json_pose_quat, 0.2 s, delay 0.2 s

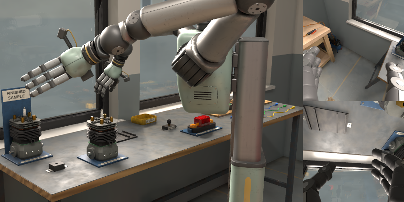R 539 -406 281, 43 -15 -89, 36 93 2, 72, tips 0 -45 145, 23 44 147, 0 45 147, -23 44 147. L 471 421 469, 86 -7 -50, -8 -100 0, 126, tips 0 76 145, 23 -74 147, 0 -74 147, -23 -74 147. Base. Camera -1 1462 661, 16 -96 -22, -99 -17 1
{"right": {"position": [0.539, -0.406, 0.281], "rotation": [0.229, 0.178, 0.956, -0.035], "gripper": 0.072, "thumb": [0.000, -0.045, 0.145], "index": [0.023, 0.044, 0.147], "middle": [0.000, 0.045, 0.147], "ring": [-0.023, 0.044, 0.147]}, "left": {"position": [0.471, 0.421, 0.469], "rotation": [0.021, 0.865, -0.035, 0.500], "gripper": 0.126, "thumb": [0.000, 0.076, 0.145], "index": [0.023, -0.074, 0.147], "middle": [0.000, -0.074, 0.147], "ring": [-0.023, -0.074, 0.147]}, "base": [0.000, 0.000, 0.000]}

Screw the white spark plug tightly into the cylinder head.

{"right": {"position": [0.539, -0.488, 0.281], "rotation": [0.213, 0.250, 0.943, -0.049], "gripper": 0.079, "thumb": [0.000, -0.049, 0.145], "index": [0.023, 0.048, 0.147], "middle": [0.000, 0.048, 0.147], "ring": [-0.023, 0.048, 0.147]}, "left": {"position": [0.470, 0.420, 0.470]}}
